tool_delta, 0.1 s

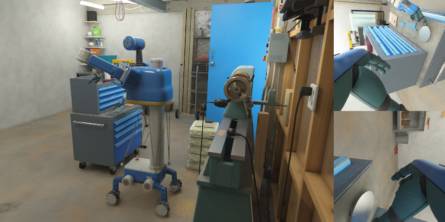R -540 588 2552, -67 71 22, -31 0 -95, 72, tips 15 -12 123, 15 106 123, 6 43 74. L -691 278 2254, -68 71 19, -32 -5 -94, 92, tips 15 7 124, 21 -100 125, 5 -101 125. Base. Camera 1373, 0 24 97, 100 -1 0

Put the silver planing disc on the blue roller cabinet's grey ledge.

R510500455500500500501i500500500m500500500 L500500500t500500500i500500500m500500500 B500500500
